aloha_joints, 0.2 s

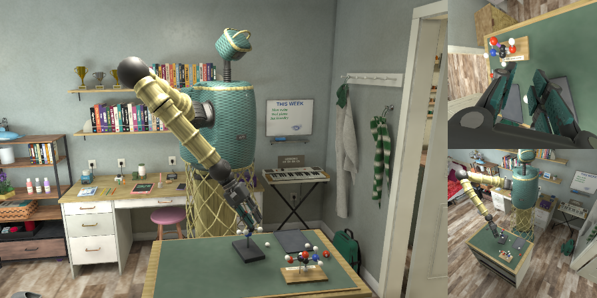R joints 130 43 17 126 29 13 -12, 659 -217 213, 43 40 -81, -58 -57 -58, 30. Torso joints 813. Camera 1572 -810 769, -86 44 -25, 46 89 -1
[2.271, 0.751, 0.294, 2.205, 0.500, 0.232, -0.207, 0.26, 0.813]

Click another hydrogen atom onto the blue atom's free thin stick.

[2.215, 0.624, 0.433, 2.232, 0.725, 0.477, -0.278, 0.26, 0.813]
